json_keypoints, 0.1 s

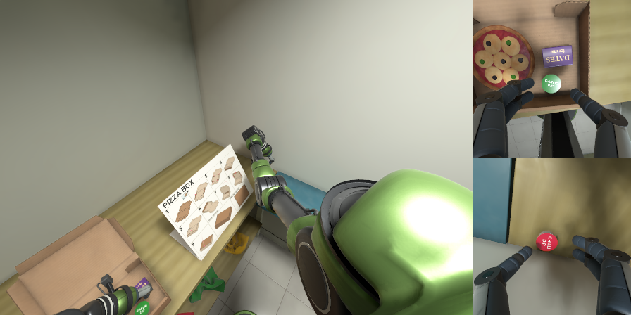R 650 -575 925, 13 -10 -99, 69 73 1, 62, tips 0 -40 145, 12 39 147, -12 39 147. L 353 165 951, 17 2 -98, 14 -99 0, 56, tips 0 37 145, 12 -36 147, -12 -36 147. Base. Head -33 41. Camera 105 -47 1634, 63 -40 -66, -54 -84 0
{"right": {"points": [635.0, -562.3, 1043.1, 622.3, -604.5, 924.3, 678.5, -544.9, 925.3], "thumb": [0.0, -39.9, 145.4], "index": [11.5, 39.0, 146.8], "middle": [-11.5, 39.2, 146.5]}, "left": {"points": [331.8, 162.0, 1068.7, 358.0, 127.1, 950.7, 347.3, 202.1, 950.4], "thumb": [0.0, 36.7, 145.5], "index": [11.5, -35.8, 146.7], "middle": [-11.5, -36.5, 146.6]}, "base": [0.0, 0.0, 0.000], "head": [-0.571, 0.723]}

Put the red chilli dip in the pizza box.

{"right": {"points": [640.7, -572.1, 1040.6, 628.4, -616.3, 922.3, 683.8, -555.4, 922.4], "thumb": [0.0, -39.5, 145.5], "index": [11.5, 38.7, 146.8]}, "left": {"points": [331.9, 161.9, 1068.6, 358.1, 126.7, 950.6, 347.3, 202.1, 950.3], "thumb": [0.0, 37.2, 145.5], "index": [11.5, -36.2, 146.8], "middle": [-11.5, -36.6, 146.6]}}
